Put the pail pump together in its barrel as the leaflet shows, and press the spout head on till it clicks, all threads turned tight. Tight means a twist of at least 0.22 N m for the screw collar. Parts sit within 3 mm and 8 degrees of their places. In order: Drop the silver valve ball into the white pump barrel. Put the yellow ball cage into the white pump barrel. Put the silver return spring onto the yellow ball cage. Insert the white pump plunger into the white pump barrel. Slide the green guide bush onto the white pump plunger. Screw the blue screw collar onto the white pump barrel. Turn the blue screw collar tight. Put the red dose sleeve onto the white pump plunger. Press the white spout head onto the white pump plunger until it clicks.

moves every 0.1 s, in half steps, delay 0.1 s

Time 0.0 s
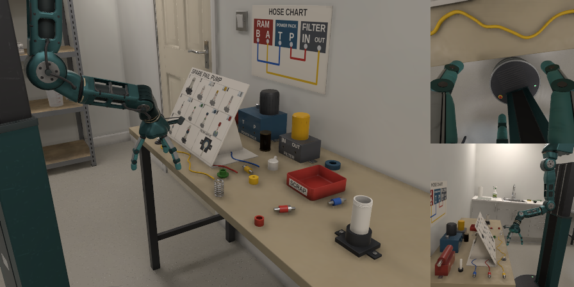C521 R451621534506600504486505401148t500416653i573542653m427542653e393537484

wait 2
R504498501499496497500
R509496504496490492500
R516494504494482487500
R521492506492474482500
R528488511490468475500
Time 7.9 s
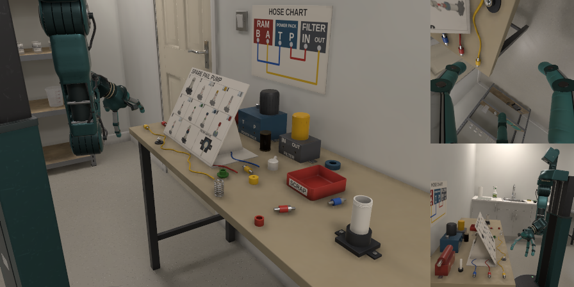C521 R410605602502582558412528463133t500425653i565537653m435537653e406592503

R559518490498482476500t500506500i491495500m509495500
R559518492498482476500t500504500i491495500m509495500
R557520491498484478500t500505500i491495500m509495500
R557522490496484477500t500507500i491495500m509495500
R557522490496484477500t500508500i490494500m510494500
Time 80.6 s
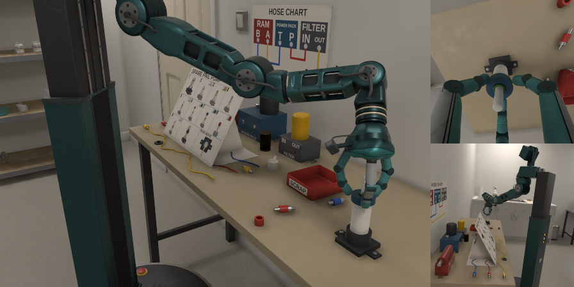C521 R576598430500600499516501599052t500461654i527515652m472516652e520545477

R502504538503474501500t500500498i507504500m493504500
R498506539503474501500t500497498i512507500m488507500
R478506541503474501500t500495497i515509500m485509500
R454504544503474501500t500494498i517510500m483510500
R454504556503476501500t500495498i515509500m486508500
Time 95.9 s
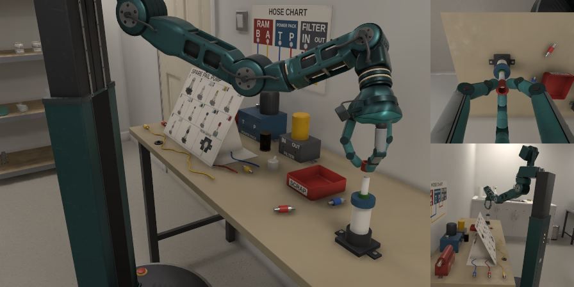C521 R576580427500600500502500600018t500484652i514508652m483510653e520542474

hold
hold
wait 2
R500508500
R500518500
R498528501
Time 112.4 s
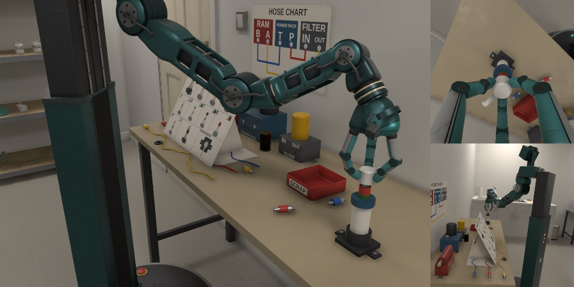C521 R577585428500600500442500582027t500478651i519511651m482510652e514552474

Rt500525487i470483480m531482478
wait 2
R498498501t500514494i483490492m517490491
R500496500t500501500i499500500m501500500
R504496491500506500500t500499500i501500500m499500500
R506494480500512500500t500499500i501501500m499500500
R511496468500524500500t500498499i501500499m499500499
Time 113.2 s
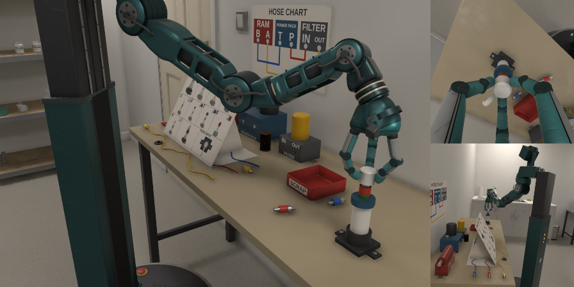C521 R577585426500600500445500584033t500476652i522513652m478512653e514550473

R514498457499532498500t500497500i501501499m500500499
R506498452499536498500t500491500i506504499m494503498
R494498452500536500500t500486501i513507500m488507499
R479500461500534500500t500484501i514508501m485509500
R468500470498530501500m490506500
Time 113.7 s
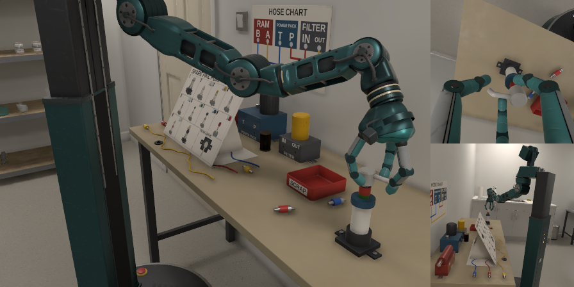C521 R577584415500600501473499596059t500462652i533519652m467519652e518539468

R460500480498528501500m495503500
R457500486500528500500
R455502499500528500500
R457500507500526500500
R463500513500522500500
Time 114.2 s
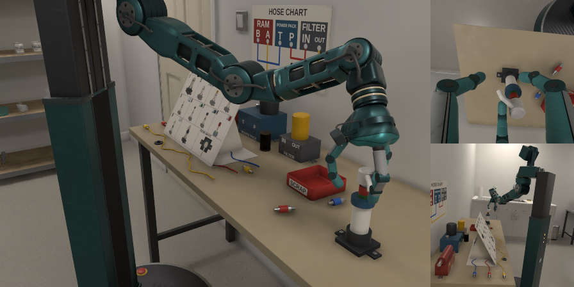C521 R566584413501600500498500600070t500457653i537522652m462522652e513546467

R469500514501518502500
R478500513501512502500
R487500510500508500500
hold
hold
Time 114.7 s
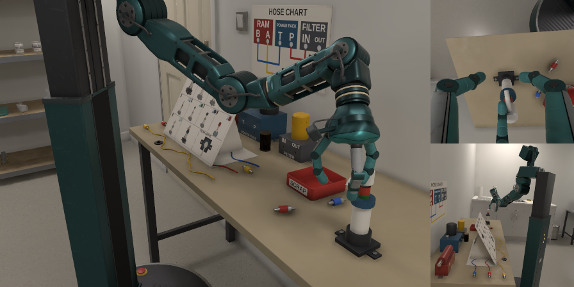C521 R561585416501600500508500600070t500457653i537522652m462522652e511551469

hold
R501496497
R501492495
R500482496
R500470500
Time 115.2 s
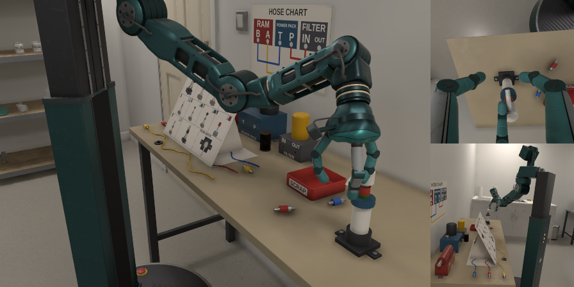C521 R561583415501600500508500600070t500457653i537522652m462522652e512549468

R500458507493498492500
R499450514488496484500
R498454527484494477500
R498460536481494472500
R499470545480494470500
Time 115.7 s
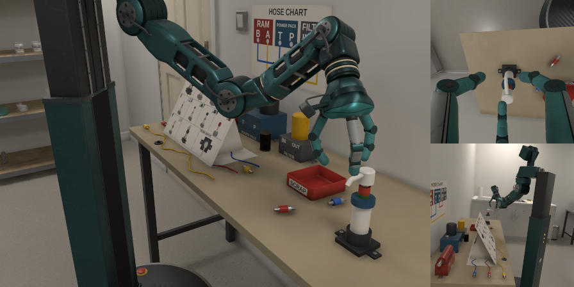C521 R561571420516598489505510599070t500457653i537522652m462522652e509557472

R498472548478494471500
R499472549478492471500
R499474549478492471500
R500474547479494473500
R499476545479496473500
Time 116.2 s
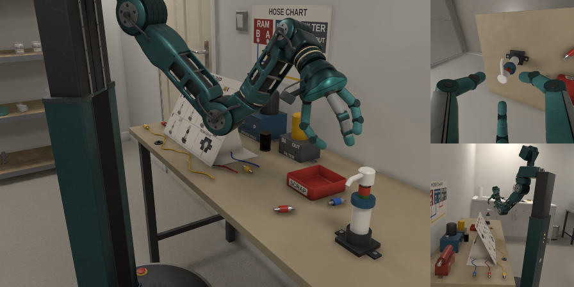C521 R562564432542586472505529596070t500457653i537522652m462522652e502571484

R501480537482496478500
R499486526487496487500
R500492512494498494500
hold
hold
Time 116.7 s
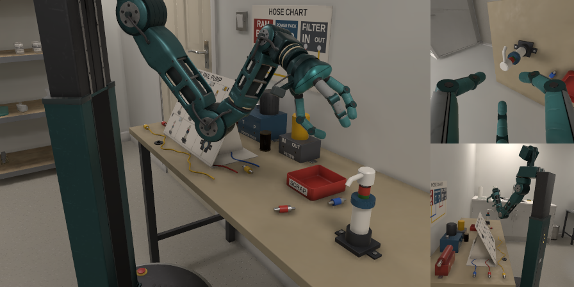C521 R562560437552578465506537593070t500457653i537522652m462522652e498575490

R500502500500500500500
hold
hold
hold
hold
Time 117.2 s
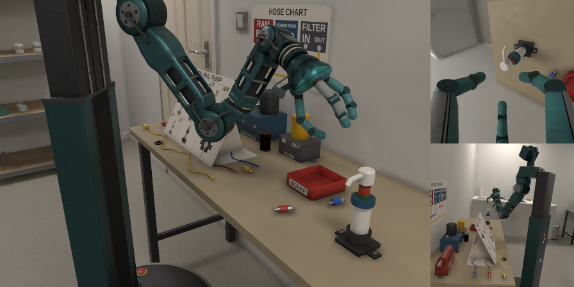C521 R562560437552578465506537593070t500457653i537522652m462522652e497576490

hold
hold
hold
hold
hold
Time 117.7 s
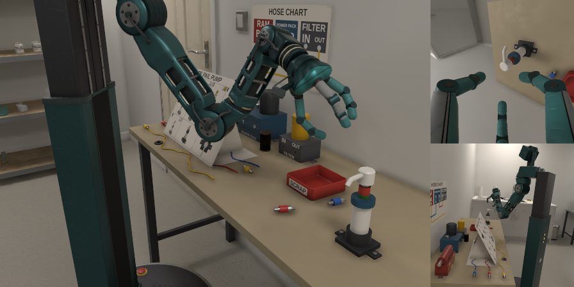C521 R562560437552578465506537593070t500457653i537522652m462522652e497576490

done
